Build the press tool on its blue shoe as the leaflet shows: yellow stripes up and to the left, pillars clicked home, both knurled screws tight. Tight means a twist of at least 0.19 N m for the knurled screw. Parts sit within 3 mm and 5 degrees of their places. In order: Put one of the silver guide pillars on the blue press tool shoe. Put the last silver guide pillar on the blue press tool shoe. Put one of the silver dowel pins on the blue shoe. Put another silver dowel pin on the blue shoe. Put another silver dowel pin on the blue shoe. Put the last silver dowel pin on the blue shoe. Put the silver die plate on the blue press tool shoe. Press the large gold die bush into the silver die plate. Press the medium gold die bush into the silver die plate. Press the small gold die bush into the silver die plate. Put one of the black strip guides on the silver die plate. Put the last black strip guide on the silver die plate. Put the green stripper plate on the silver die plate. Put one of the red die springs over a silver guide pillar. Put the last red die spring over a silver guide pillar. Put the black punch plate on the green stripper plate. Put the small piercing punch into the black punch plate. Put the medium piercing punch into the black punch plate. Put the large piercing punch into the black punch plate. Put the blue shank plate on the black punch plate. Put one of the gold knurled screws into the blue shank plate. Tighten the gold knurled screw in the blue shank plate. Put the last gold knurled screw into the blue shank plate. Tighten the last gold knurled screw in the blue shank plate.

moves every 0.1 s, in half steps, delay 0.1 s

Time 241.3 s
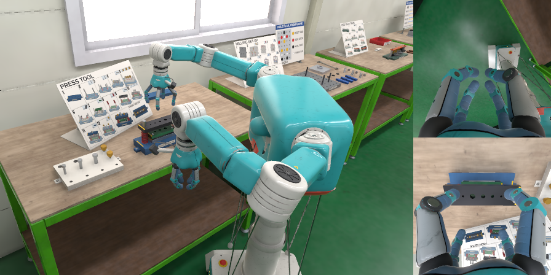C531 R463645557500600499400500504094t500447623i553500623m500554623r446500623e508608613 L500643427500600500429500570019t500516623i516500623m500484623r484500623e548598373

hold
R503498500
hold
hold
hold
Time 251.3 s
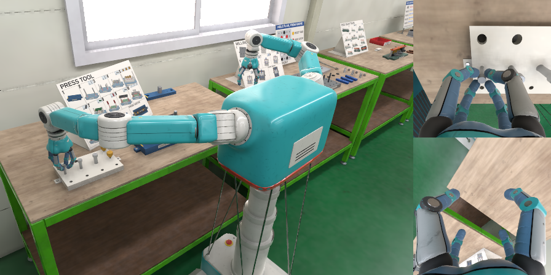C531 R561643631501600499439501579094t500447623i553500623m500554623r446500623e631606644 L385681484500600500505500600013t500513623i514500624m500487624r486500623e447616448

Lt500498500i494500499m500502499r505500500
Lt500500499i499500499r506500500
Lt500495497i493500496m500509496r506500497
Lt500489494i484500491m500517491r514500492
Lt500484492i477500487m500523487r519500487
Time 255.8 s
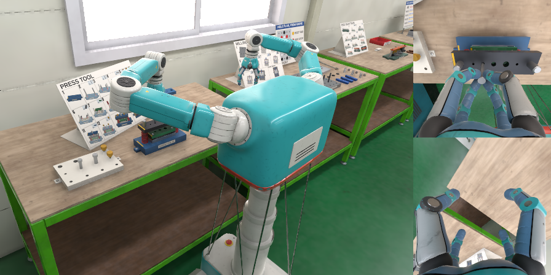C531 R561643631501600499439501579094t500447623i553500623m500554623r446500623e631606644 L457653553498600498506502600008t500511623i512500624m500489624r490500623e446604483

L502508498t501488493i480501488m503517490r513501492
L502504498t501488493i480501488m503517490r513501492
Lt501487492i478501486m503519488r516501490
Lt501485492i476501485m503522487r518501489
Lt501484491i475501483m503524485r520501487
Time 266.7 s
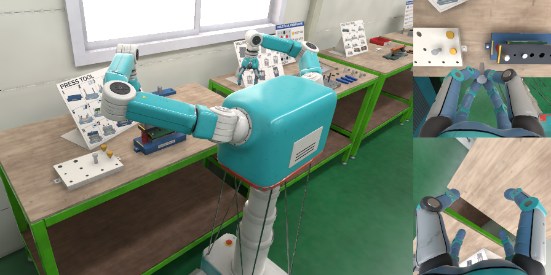C531 R561643631501600499439501579094t500447623i553500623m500554623r446500623e631606644 L441642537500600499505501600011t500513622i514500623m500489622r490500623e446599468

L575496571i478502486m501519488r521502486
L571500565i478502486m501519488r521502487
L562504557i478502486m501519488r520502487
L546514542502502500500i478502486m501519488r520502487
L530526524i478502486m501519488r521502487
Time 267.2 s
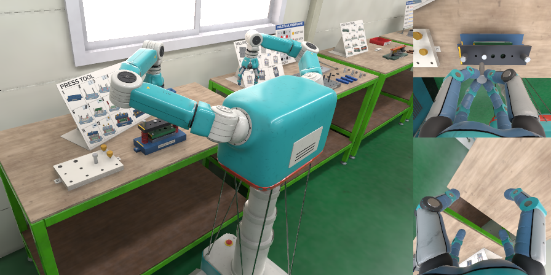C531 R561643631501600499439501579094t500447623i553500623m500554623r446500623e631606644 L459643555500600499505501600011t500513622i514500622m500489622r490500623e448599485

L516534510i478502486m501519488r521502487
L506534504i478502486m501519489r520502487
L502524500i478502486m502519489r520502487
L502510498i478502486m502519488r521502487
Li478502486m502519488r521502487
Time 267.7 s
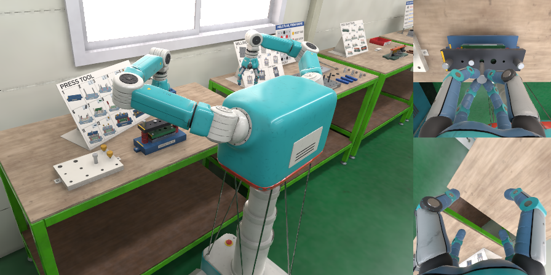C531 R561643631501600499439501579094t500447623i553500623m500554623r446500623e631606644 L462651557500600500506500600011t500513622i514500622m500489623r490500623e447603487

Li478502486m502519488r521502487
L500498498i478502486m502519488r520502487
Li478502486m502519488r520502487
Li478502486m502519488r520502487
L502500498i478502486m502519488r520503487
L502504498502500502500i478503486m502519488r520503487
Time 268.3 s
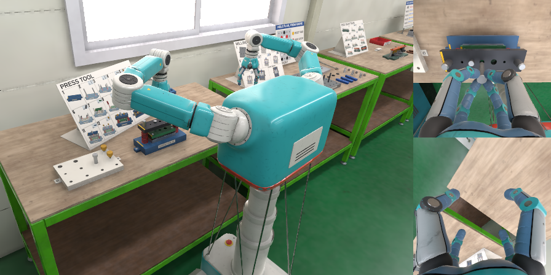C531 R561643631501600499439501579094t500447623i553500623m500554623r446500623e631606644 L462651557500600500506500600011t500513622i514500622m500489622r490500623e447603487

L500508498t500485491i478503486m502519488r520503487
L500510498502498502500i478503486m502519488r520503487
L502510498i478503486m502519488r520503487
L502508498i478503486m502519488r520503487
Li478503486m502519488r520503487
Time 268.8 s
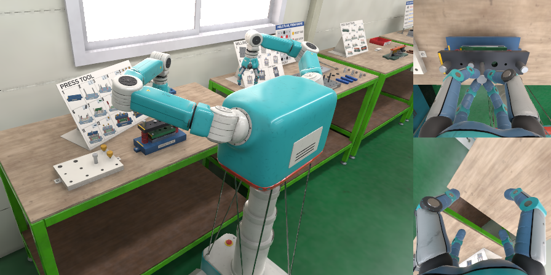C531 R561643631501600499439501579094t500447623i553500623m500554623r446500623e631606644 L462654557499600501505499600011t500513622i514500622m500489622r490500623e447604486

Li478503486m502519488r520503487
Li478503486m502519488r520503487
Li478503486m502519489r520503487
L502500498i478503486m502519489r520503487
L500512498i478503486m502519489r520503487
L500526500i478503486m502519488r520503487
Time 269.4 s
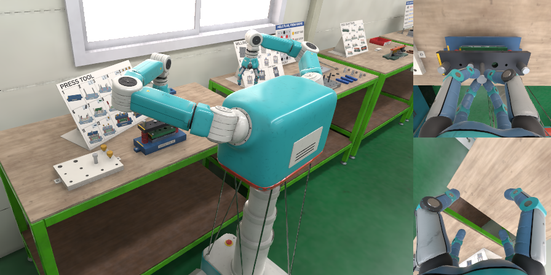C531 R561643631501600499439501579094t500447623i553500623m500554623r446500623e631606644 L462656557499600501505499600011t500513622i514500623m500489623r489500623e447605486

L502532500i478503486m502519489r520503488
L502532498i478503486m502519489r520503488
L500530498i478503486m502519489r520503488
L500528498i478503485m502519488r520503487
L500516498i478503485m502519488r520503487
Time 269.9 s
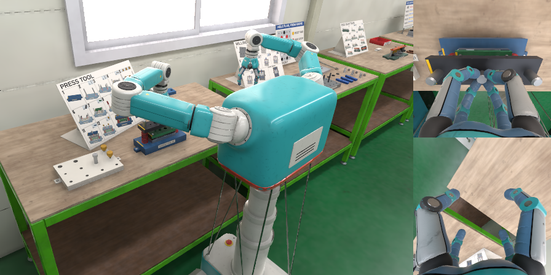C531 R561643631501600499439501579094t500447623i553500623m500554623r446500623e631606644 L462665557499600501505499600011t500513622i514500622m500489623r489500623e446609486

Li478503486m502518489r520503488
Li478503486m502518489r520503487
Li478503486m502518488r520503487
Lt500488493i483502490m502514492r515502491
Lt500496498i494501497m501505498r506501497
Lt500501500i501500500m500499500r499500500
Lt500502500i502500500m500498500r498500500
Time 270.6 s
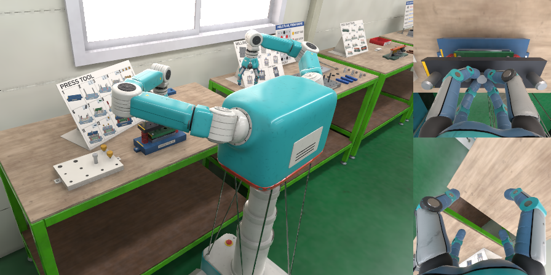C531 R561643631501600499439501579094t500447623i553500623m500554623r446500623e631606644 L462666557499600501505499600013t500514623i515500623m500488623r488500623e446610486

Lt500503500i503500500m500497500r497500500
L502500500t500504500i504500500m500496500r496500500
Lt500510500i509500500m500489500r486500500
Lt500507500i507500500m500488500r485500500
Lt500505500m500488500r484500500
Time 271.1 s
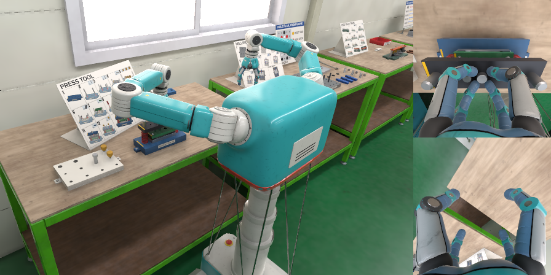C531 R561643631501600499439501579094t500447623i553500623m500554623r446500623e631606644 L462666557499600501505499600026t500522623i521500623m500482622r482500622e446610486

Lm500490500r488500500
L500494498m500493501
L500480498m500495501
L500460498m500500501r502500501
L492444490m500503500r506500501
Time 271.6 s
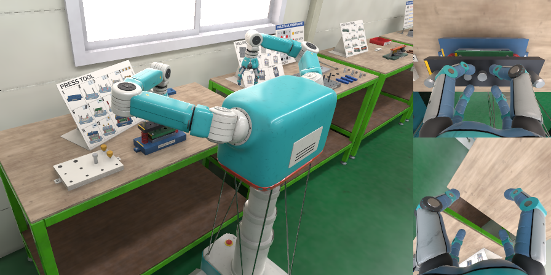C531 R561643631501600499439501579094t500447623i553500623m500554623r446500623e631606644 L462662557499600501505499600040t500525623i524500623m500471623r468500622e446608486

L478442476m500504500
L452462454r505500500
L433484433m500502500
L423498423e495496416
L421498421e501490422
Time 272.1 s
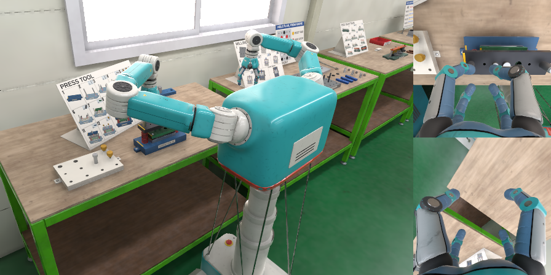C531 R561643631501600499439501579094t500447623i553500623m500554623r446500623e631606644 L448655544499600501505499600036t500525623i524500623m500475623r475500623e445604471

L421496423
L421498423498500498500
L421498423
L421498423
L423498423
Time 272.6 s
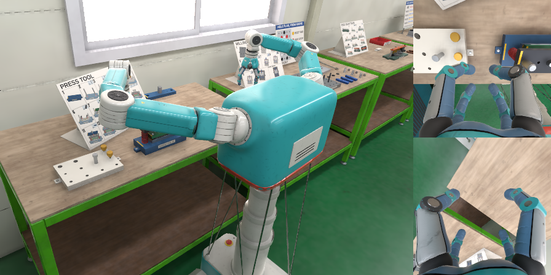C531 R561643631501600499439501579094t500447623i553500623m500554623r446500623e631606644 L426655523500600501505499600036t500525623i524500623m500475623r475500623e447603453

L425500425498502500500
L431510433
L439524441
L456538458
L474544472
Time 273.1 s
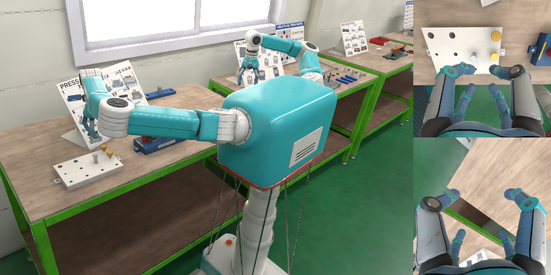C531 R561643631501600499439501579094t500447623i553500623m500554623r446500623e631606644 L409660506501600500506500600036t500525623i524500623m500475623r475500623e449605446

L488548486
L494552492
L498554498
L500554500
L502548500
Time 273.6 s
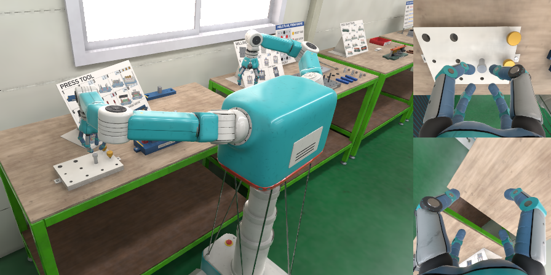C531 R561643631501600499439501579094t500447623i553500623m500554623r446500623e631606644 L407675504500600500506500600036t500525623i524500623m500475623r475500623e448611446

L502540498
L502522498e498504504
Le498498504
hold
hold
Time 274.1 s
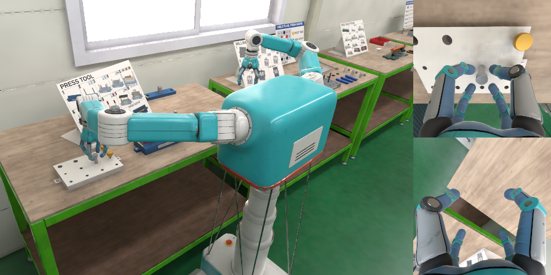C531 R561643631501600499439501579094t500447623i553500623m500554623r446500623e631605644 L407680504500600500506500600036t500525623i524500623m500475623r475500623e448612446

L502498498500498498500
hold
hold
L500496498t500497500i497500500m500504500r504500500
Lt500496500i496500500r505500500
Lt500496500m500505500
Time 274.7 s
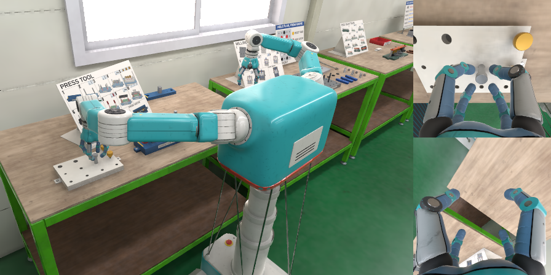C531 R561643631501600499439501579094t500447623i553500623m500554623r446500623e631606644 L407681504501600500505500600034t500523623i523500623m500476623r477500623e448612446

Lt500496500i496500500m500505500r505500500
Lt500496500i496500500m500505500r505500500
Lt500496500i496500500m500505500r505500500
Lt500496500i496500500m500505500r505500500
Lt500496500i496500500m500505500r505500500
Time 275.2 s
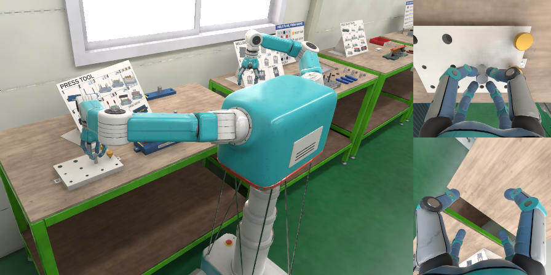C531 R561643631501600499439501579094t500447623i553500623m500554623r446500623e631605644 L407680504501600500505500600021t500517623i518500623m500483623r483500623e448612446

Lt500496500i496500500m500505500r505500500
Lt500499500i499500500m500502500r502500500
Lt500494497i491500496m500510495r510500495
Lt500488493i482500490m500518489r518500489
L502496500t500487492i480500488m500520487r519500487
L502480500t500490494i484500491m500515491r515500491
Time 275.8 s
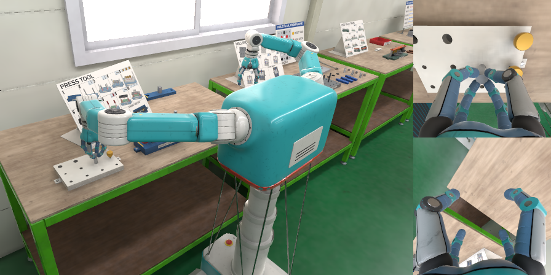C531 R561643631501600499439501579094t500447623i553500623m500554623r446500623e631606644 L407680504501600500505500600014t500514623i515500623m500487623r487500622e448612446

L502460500m500514492r514500492
L502440498i485500492
L500426498t500489494i484500491m500515492r515500492
L500410498t500487493i482500489m500517490r517500490
L504396500t500486493i479500488m500519489r519500489
